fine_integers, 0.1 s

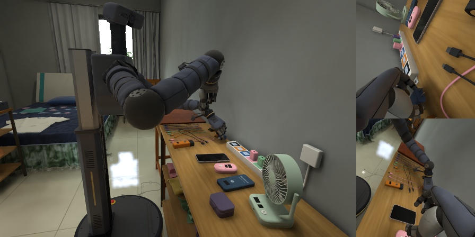R 396 -268 273, 0 0 -100, 29 96 0, 27, tips 15 18 124, 15 77 126, 6 43 74, -9 40 66, -21 39 59. L 630 2 34, 50 4 -86, -8 100 0, 17, tips 15 -23 124, 15 -66 125, 7 -44 70, -10 -41 62, -21 -39 56. Base. Camera 139 -950 442, 21 94 -28, 98 -21 3
39617,-26776,27264,-4632,-31033,-39,2746,1499,1751,12422,1522,7652,12567,629,4341,7393,-946,4021,6589,-2133,3859,5916,63006,222,3436,-1059,26103,268,1662,1488,-2342,12421,1472,-6643,12545,661,-4364,7040,-988,-4061,6224,-2092,-3944,5636,0,0,0

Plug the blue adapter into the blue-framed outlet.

39613,-26771,27269,-4632,-31037,-40,2755,1516,1765,12422,1523,7618,12489,627,4343,7404,-947,4025,6605,-2114,3935,5959,60767,-1667,5717,-913,25029,251,162,1687,-4747,11714,1866,-4288,11749,661,-4364,6740,-988,-4061,5924,-2092,-3944,5436,8,0,-6
